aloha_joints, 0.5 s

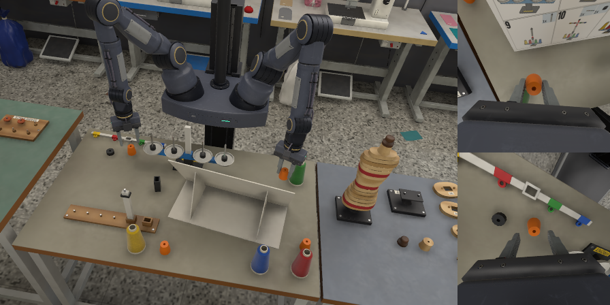R joints 22 34 -17 133 -28 -1 -39, 295 -329 69, 12 7 -99, -50 87 0, 58. L joints 8 33 -21 121 -4 14 -45, 378 324 105, 13 -5 -99, -38 -92 0, 34. Torso joints 569. Base. Camera 1326 177 1099, -71 -6 -70, -14 99 6
[0.147, 0.568, -0.361, 2.118, -0.073, 0.239, -0.779, 0.31, 0.391, 0.589, -0.297, 2.321, -0.484, -0.013, -0.672, 0.53, 0.569, 0.000, 0.000, 0.000]

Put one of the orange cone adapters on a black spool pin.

[-0.242, 0.477, -0.434, 2.252, -0.145, 0.317, -0.762, 0.21, 0.392, 0.588, -0.296, 2.321, -0.484, -0.012, -0.672, 0.53, 0.569, 0.000, 0.000, 0.000]
